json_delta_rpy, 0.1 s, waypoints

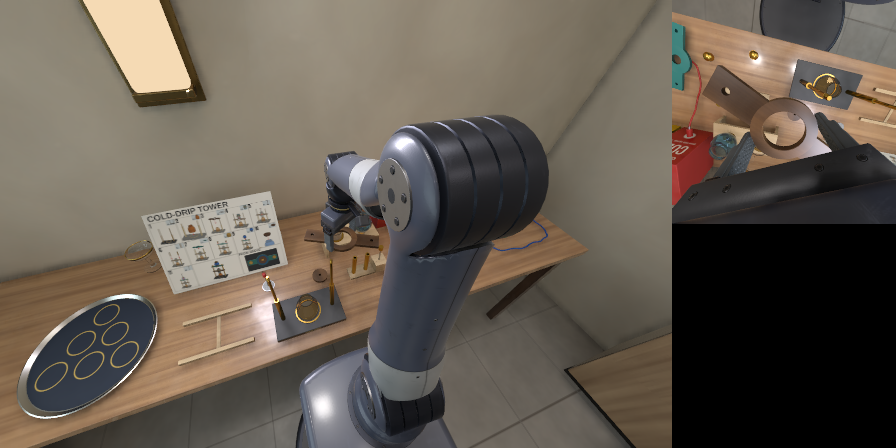R 427 -24 298, 0 -1 -100, -49 87 -1, 87. Base. Camera 17 128 803, 66 -22 -72, -31 -95 0

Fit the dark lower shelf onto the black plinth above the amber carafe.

{"arm": {"position": {"x": -10.6, "y": 39.6, "z": 31.9}, "rotation": {"roll": 0.1, "pitch": 0.4, "yaw": 12.2}, "grip": 0.68}, "base": {"forward": 0.0, "left": 0.7, "turn_left": 0.0}}
